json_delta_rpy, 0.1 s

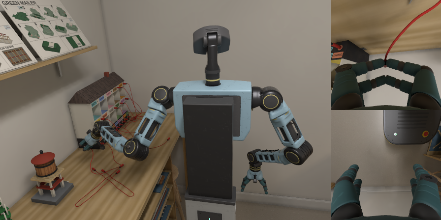R 264 -200 658, 0 0 -100, 0 100 0, 112, tips 19 -66 131, 19 66 131, -19 66 131, -19 -66 131. L 117 755 951, 18 70 -69, -97 26 1, 2, tips 19 8 109, 19 -10 109, -19 -5 107, -19 5 107. Base. Camera -1065 -129 1681, 89 28 -36, 27 -96 -8

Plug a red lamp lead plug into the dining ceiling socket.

{"left": {"position": {"x": 17.5, "y": -9.1, "z": 10.3}, "rotation": {"roll": 0.2, "pitch": -0.1, "yaw": 0.8}, "grip": 0.00, "thumb": {"thumb_x": 0.0, "thumb_y": 0.0, "thumb_z": -1.1}, "index": {"index_x": 0.0, "index_y": 1.0, "index_z": -1.0}, "middle": {"middle_x": 0.0, "middle_y": 1.1, "middle_z": -1.2}, "ring": {"ring_x": 0.0, "ring_y": -1.1, "ring_z": -1.1}}}
